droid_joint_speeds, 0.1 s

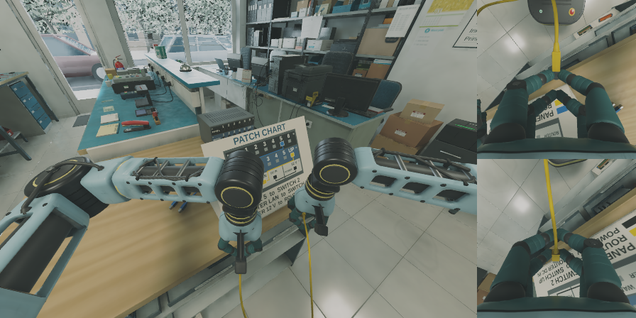R joints 104 55 -95 125 94 -89 -10, 402 -171 950, 10 -2 -99, 18 98 0, 0, tips 19 -4 129, 19 5 130, -19 10 130, -19 -13 131. L joints 90 20 -79 119 92 -100 10, 329 2 960, 5 0 -100, -1 100 0, 1, tips 19 8 130, 19 -9 130, -19 -5 130, -19 5 130. Torso joints 637. Base. Camera 141 1 1352, 80 2 -60, 2 -100 0

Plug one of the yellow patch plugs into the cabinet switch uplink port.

[0.00, -0.02, 0.01, -0.01, 0.01, 0.00, 0.01, 1.00, 0.000, 0.000, 0.000, 0.000, 0.000, 0.000, 0.000, 0.000, 0.000, 0.000, 0.000, 0.000, 0.00, 0.00, 0.00, 0.00, 0.00, 0.00, 0.00, 1.00, 0.000, 0.000, 0.000, 0.000, 0.000, 0.000, 0.000, 0.000, 0.000, 0.000, 0.000, 0.000, 0.000, 0.000, 0.000, 0.00]
